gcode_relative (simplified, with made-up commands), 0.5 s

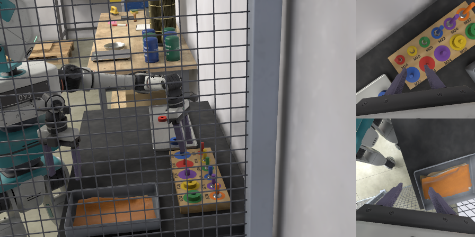R 420 -25 988, 0 0 -100, 88 47 0, 90. L 498 458 942, 17 9 -98, 44 -90 0, 61. Base. Camera 1691 -634 1756, -69 61 -40, 68 73 -5

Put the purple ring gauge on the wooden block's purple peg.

T2 G91 G1 X-77.0 Y63.4 Z-0.1 A0.1 B-0.3 C10.0 S60.5
